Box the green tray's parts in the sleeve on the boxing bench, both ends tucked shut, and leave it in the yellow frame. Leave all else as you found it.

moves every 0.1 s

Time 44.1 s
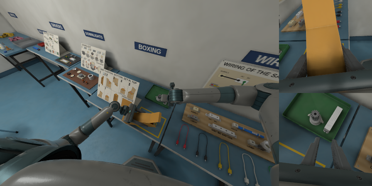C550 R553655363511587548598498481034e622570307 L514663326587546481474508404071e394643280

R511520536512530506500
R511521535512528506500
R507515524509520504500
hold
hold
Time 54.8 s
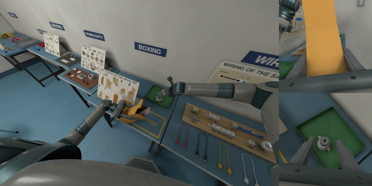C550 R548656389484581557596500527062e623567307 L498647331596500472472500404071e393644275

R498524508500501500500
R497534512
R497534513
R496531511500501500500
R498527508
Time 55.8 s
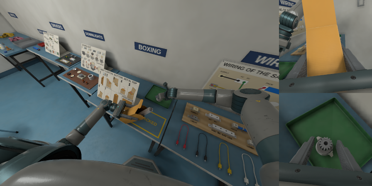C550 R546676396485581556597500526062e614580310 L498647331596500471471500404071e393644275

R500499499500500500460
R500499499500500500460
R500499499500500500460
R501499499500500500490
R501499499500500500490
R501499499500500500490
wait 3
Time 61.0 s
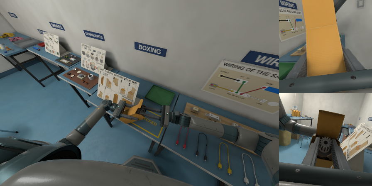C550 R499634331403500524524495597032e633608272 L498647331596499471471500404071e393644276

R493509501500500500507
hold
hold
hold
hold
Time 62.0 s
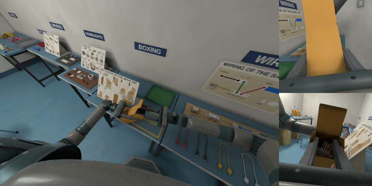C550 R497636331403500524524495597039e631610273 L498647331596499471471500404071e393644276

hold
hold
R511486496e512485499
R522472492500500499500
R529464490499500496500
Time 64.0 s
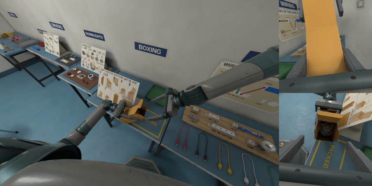C550 R513624327440578519529500596118e616514306 L498646331596498471471500404071e394644276

hold
hold
hold
hold
hold
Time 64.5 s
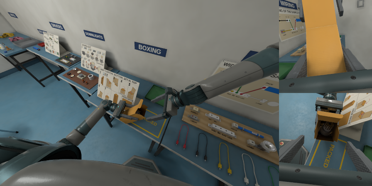C550 R513624327440578518529500596118e615513307 L498647331596498471471500404071e393644276

R492510501
R484521504500500501500
R478529506
R477529506
R481524505
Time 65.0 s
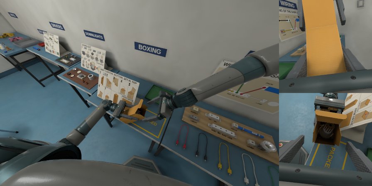C550 R507633329440578518528500596118e611524313 L498647331596498471471500404071e393644275

R486518503
R492510501
hold
hold
R500500499500500500460
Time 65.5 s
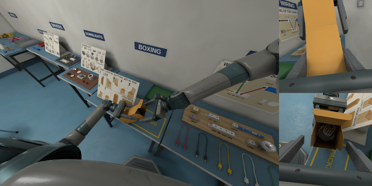C550 R503638330439577518528500596118e608530316 L498647331596498471471500404071e393644275

R500499499500500500460
R500499499500500500460
R500499499500500500460
R500499499500500500460
R500499499500500500482
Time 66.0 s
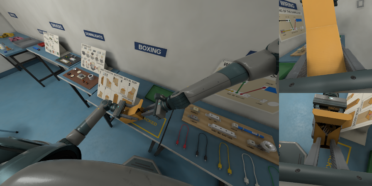C550 R503638330439578518529500596024e608530316 L498647331596498471471500404071e393644276

hold
hold
R500500499
R498503500
R495507500
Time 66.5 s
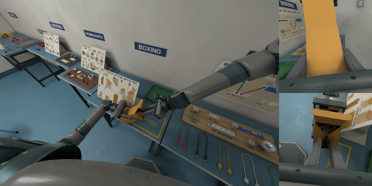C550 R503638330439578518529500596020e608530317 L498647331596498471471500404071e393644276

R495506500
hold
hold
hold
R512483496499502501500
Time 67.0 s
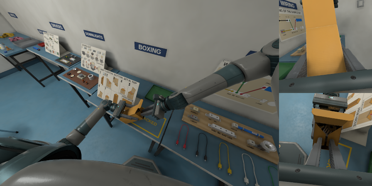C550 R502639330439577518529500596020e607532318 L498647331596499471471500404071e393644276

R524466492496505502500
R530455490491512503500
R528456489485519505500
R522462492481524506500
R516467494479525507500
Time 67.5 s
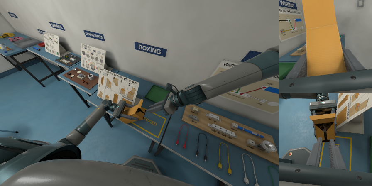C550 R512624327439577519547516587020e617517307 L498647331596499471471500404071e393644276

R508470496479525508500
R502472498479524509500e507480484
R495473500479524510500e506487489
R490474502479523511503e506493492
R483474503479523513500e507503496
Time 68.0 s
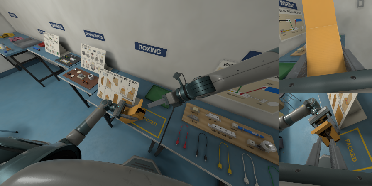C550 R513612327435574518569547555022e621509300 L498647331596499471471500404071e393644276

R479476504479523514500e508514500
R476476505479522515500e511525502
R474477507480522515504e514535504
R473478507480522515500e514546506
R472482508480522514503
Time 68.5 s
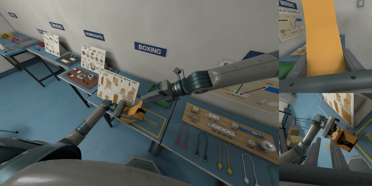C550 R502602330427565519568573512027e626520300 L498647331596499471471500404071e393644276

R468494509482520513500
R465510510486516511500
R468527509492510508500
R477538506497505504505
R500540500
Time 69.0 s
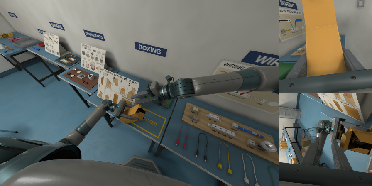C550 R489609334422559523556581483035e623547308 L498646331596499471471500404071e393644275

R521537492
R534537489
R535539488
R531542490
R526543491
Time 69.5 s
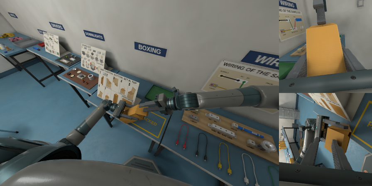C550 R501626330422558524556581484034e632560300 L498647331596499471471500404071e393644276

R524541491
R521538492
R512528496
R501519498
R496510501
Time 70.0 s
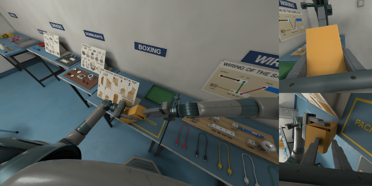C550 R507640329422558524556581484035e636569294 L498647331596499471471500404071e393644276

hold
hold
hold
hold
R495495500
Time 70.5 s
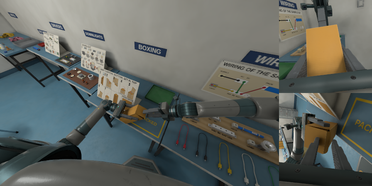C550 R507640329422558524556581484035e636570294 L498647331596499471471500404071e393644276

R490490501
R487488502500500501500
R488489502
R491492501
R494494500500500500500
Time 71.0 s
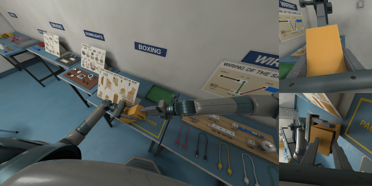C550 R503637330422558524556581483036e633570297 L497646331596497471471500404071e393644275

R496496500500500499500
R497497499499500497500
R497499499498500493500
R497500499497500490500
R496501500496500488500
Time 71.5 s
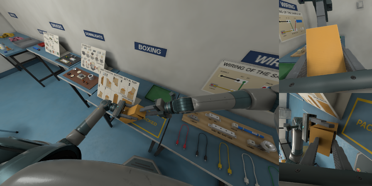C550 R502637330428566522563575481037e630565301 L497646332596497471471500404071e393644276

R497502500496500487500
R496504500496499487500
R496505500496499488500
R497506500497500488500
R498506499497500489500
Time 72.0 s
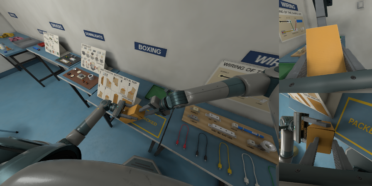C550 R502638330441579518576561477038e620553311 L497646332596497471471500404071e393644275

R499506499498500492500
hold
hold
hold
hold
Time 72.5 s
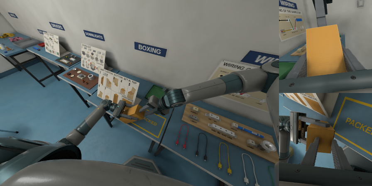C550 R502639330445582517578558476035e616549314 L497647332596499471471500404071e393644276

R509489496500500502500
R521475493501500505500
R530462490502500507500
R532457488503500509503 L502500498
R530456489503500509500 L509505496502500504500
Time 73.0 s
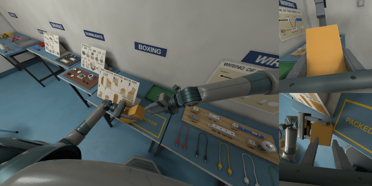C550 R512627327438576519573565478038e628543304 L498647331596500471471500404071e393644276

R528456490503500509540 L516511494503500510500
R526456491503500509540 L523517492505500516500
R524458492502500509513 L526522491506500519500e502497513
R517471494 L527527491506500521500
R508485497501500503500 L526530491507500522500
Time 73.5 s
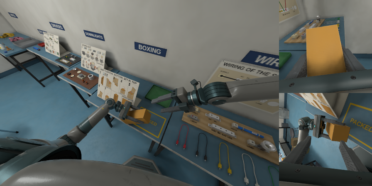C550 R522610325430568522565574480080e642530286 L508656328592527472471500404071e393643280

L524532492507500523500
R499499499 L520532493507500522500
L516530495506500520500
L515526495506500518500
L522522491506501516500
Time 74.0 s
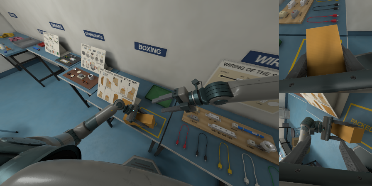C550 R522610324430568522565574480080e642529285 L516669326580555475471500404071e397642288

L531517489505503515500
L537515495505509514500
L537515504506514513500e556497541
L532516511506516512500
L525517511505515510500
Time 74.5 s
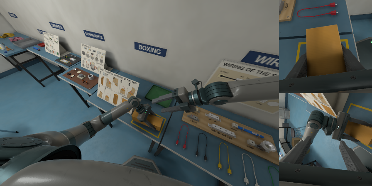C550 R522610324430568522565574480080e642529285 L531678326562572469455501411071e415642301

L515517508504510508500
L506515503503505505500
L500509500502501503500
hold
hold
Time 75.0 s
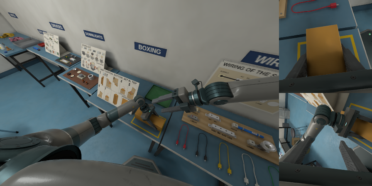C550 R522610324430567522565574480080e642529285 L534683327556576468450500414071e423641306

hold
hold
L500499500501500501500
R498500498
L499498499
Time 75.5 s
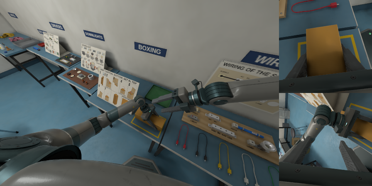C550 R522610324430567522565574480080e642529285 L534683327555577468450501414071e424641306

hold
R498500498
hold
hold
hold
L499500499500500500533
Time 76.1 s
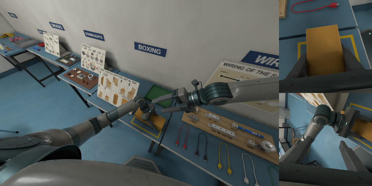C550 R522610324430567522565574480080e642530285 L534683327555577468450501414071e423641306

hold
hold
hold
L494491503
L483476509
